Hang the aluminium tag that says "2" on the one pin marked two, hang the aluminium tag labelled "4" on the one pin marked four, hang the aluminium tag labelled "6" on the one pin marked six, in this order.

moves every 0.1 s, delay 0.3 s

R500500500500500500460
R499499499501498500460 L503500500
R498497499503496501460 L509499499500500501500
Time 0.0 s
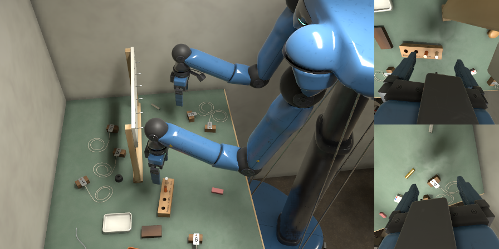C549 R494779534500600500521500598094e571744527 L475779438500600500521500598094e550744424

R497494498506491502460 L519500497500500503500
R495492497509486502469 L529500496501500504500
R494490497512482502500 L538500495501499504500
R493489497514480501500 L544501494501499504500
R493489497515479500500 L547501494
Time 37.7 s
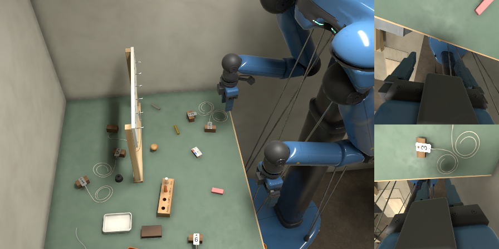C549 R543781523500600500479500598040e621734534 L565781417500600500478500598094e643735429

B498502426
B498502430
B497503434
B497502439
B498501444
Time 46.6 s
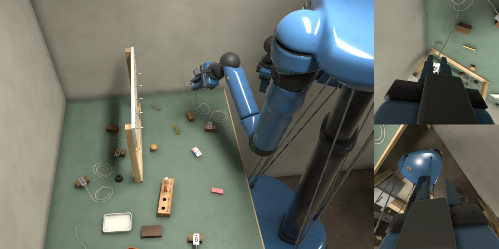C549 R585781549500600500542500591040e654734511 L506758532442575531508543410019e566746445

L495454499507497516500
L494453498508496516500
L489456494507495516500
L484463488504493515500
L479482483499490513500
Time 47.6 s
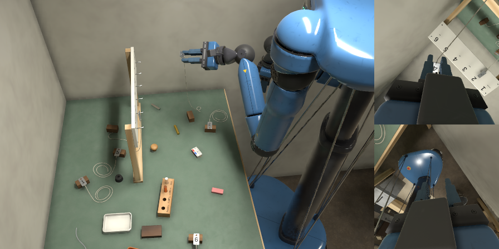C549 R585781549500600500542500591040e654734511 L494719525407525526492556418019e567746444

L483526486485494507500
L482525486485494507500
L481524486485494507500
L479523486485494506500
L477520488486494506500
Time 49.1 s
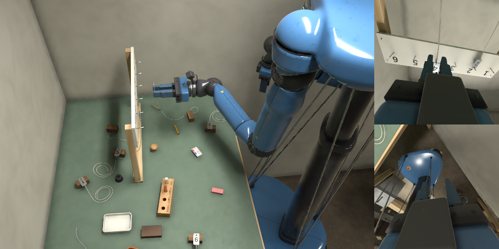C549 R585781549500600500542500591040e654734511 L467746508401500490510500401019e564746444

L497499499
L494498498
L490497498
L486497497
L484498497
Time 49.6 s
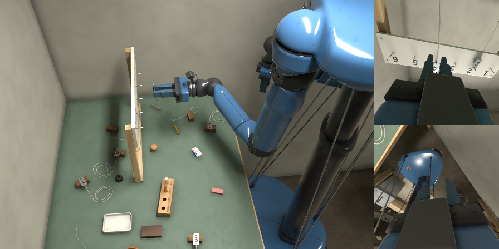C549 R585781549500600500542500591040e654734511 L466746508401500490510500401019e564746444

L485499497
L488500498
L491500499
L493500499
L493501499
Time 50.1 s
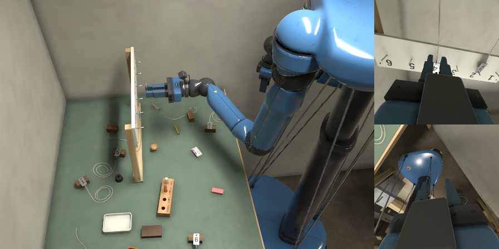C549 R585781549500600500542500591040e654734511 L459745506401500489511500401019e562746446

L493501499
L493501499
L494501499
L495501499
hold
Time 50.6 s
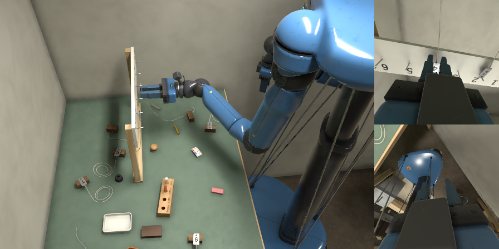C549 R585781549500600500542500591040e654734511 L454745506401500490510500401019e560746447

hold
hold
hold
L500500500
hold
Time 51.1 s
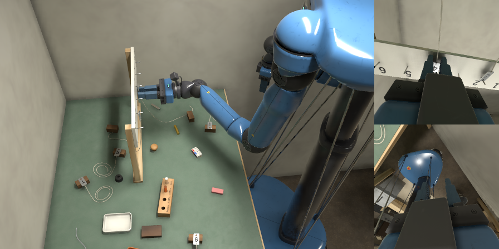C549 R585781549500600500542500591040e654734511 L452745505401500490510500401019e559745448

L500500500500500500521
hold
hold
hold
hold
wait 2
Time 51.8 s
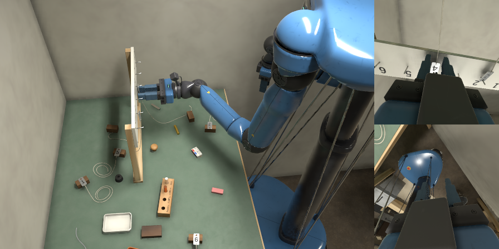C549 R585781549500600500542500591040e654734511 L452746505401500490510500401036e559745448

hold
L506499501
L514500500502499499500
L525502494508498497500
L532505487514496495500
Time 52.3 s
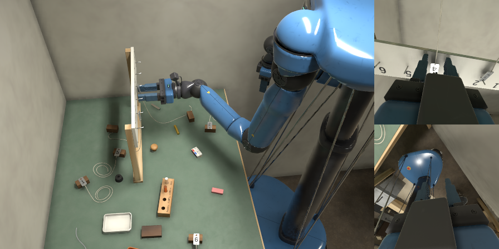C549 R585781549500600500542500591040e654734511 L452746505401500490510500401040e559745448

L527508480520494493500
L518510474524492492500
L511510472526490492500
L508510471526489492500
L507510471526489493500
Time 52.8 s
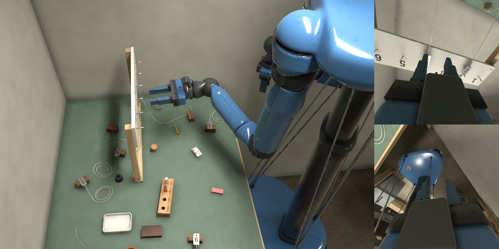C549 R585781549500600500542500591040e654734511 L465748500402510485517519403040e565747441

L507509471526488494500
L507508470526486495500
L506508470526485495500
L505508470525484495500
L505508470525483496500
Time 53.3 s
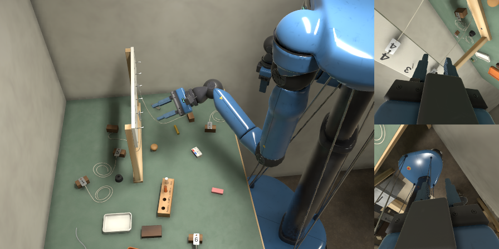C549 R585781549500600500542500591040e654734511 L470753484409534477540559429040e570747434

L505508470525482496500
L505507470524481497500
L505507470523479497500
L506508470523478497500
L505507470523477498500
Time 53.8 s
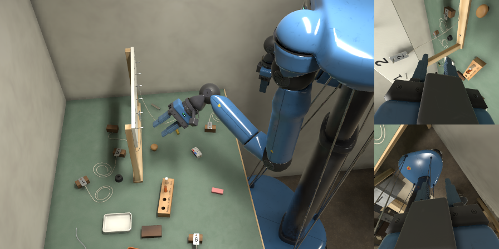C549 R585781549500600500542500591040e654734511 L473758467421555472560577481040e575747430

L505507470522477499500
L506506470521476499500
L506506470520474499500
L507507470519473499500
L507507470519473499500
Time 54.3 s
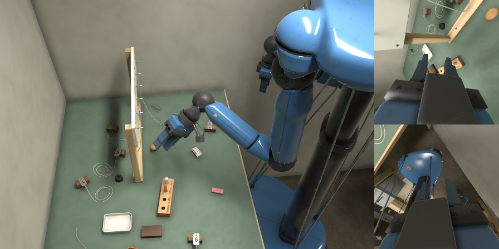C549 R585781549500600500542500591040e654734511 L475762450436571471558570542040e578746430

L507506469518473499500
L508506468517472500500
L510507468516471500500
L511508468516470499500
L511508468515469499500
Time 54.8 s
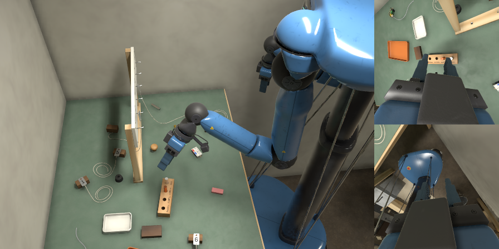C549 R585781549500600500542500591040e654734511 L479766433453584472525543587040e579746433

L512507467514469500500
L513508466513469499500
L514508466513469499500
L515508466512468499500
L517509465511468498500
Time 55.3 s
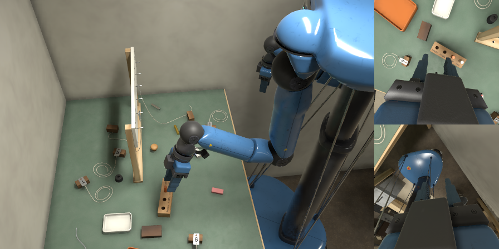C549 R585781549500600500542500591040e654734511 L485770415469592476470514594040e577747436

L518510464511468498500
L518509463510467498500
L520510463509467497500
L522513464509468496500
L522520470508473496500
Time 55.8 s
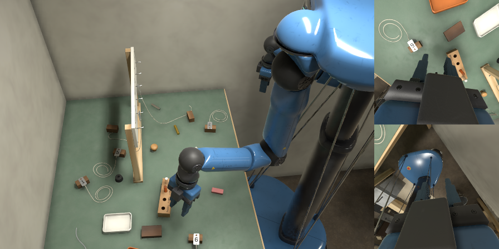C549 R585781549500600500542500591040e654734511 L494775395484598485420496560040e571747436

L520524479507479496500
L512522490504488497500
L504516498501496499500
L501508501
hold
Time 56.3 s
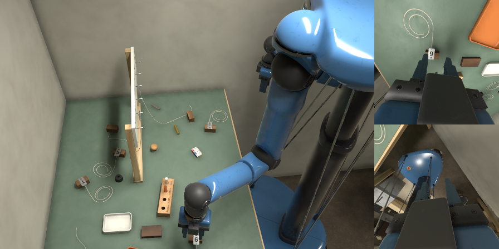C549 R585781549500600500542500591040e654734511 L505785378496600497400496508040e565747431

hold
hold
L500503499500500499496
L501507500
L502514500501500499500
